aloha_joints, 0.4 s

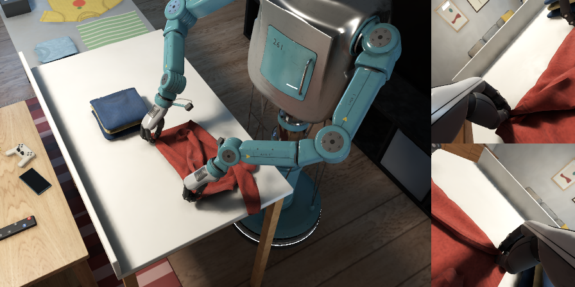R joints 46 44 -74 94 20 -55 67, 500 -230 14, 0 0 -100, 100 -3 0, 0, tips 16 42 123, 21 56 125, 5 55 124. L joints 57 19 -81 72 33 -48 46, 548 58 27, -1 0 -100, -93 36 0, 0, tips 13 -48 121, 21 -55 125, 5 -57 125. Torso joints 418. Base. Camera 1027 643 1171, -45 -47 -76, -75 66 3
[0.998, 0.334, -1.408, 1.263, 0.568, -0.836, 0.797, 0.00, 0.013, -0.048, 0.121, 0.021, -0.055, 0.125, 0.005, -0.057, 0.125, 0.802, 0.764, -1.295, 1.633, 0.347, -0.954, 1.174, 0.00, 0.016, 0.042, 0.123, 0.021, 0.056, 0.125, 0.005, 0.055, 0.124, 0.418, 0.000, 0.000, 0.000]

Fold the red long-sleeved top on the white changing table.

[0.998, 0.334, -1.408, 1.264, 0.567, -0.837, 0.798, 0.00, 0.020, -0.075, 0.105, 0.020, -0.032, 0.113, 0.005, -0.044, 0.118, 0.785, 0.781, -1.283, 1.679, 0.295, -0.974, 1.214, 0.00, 0.020, 0.075, 0.104, 0.020, 0.032, 0.112, 0.004, 0.045, 0.119, 0.418, 0.000, 0.000, 0.000]
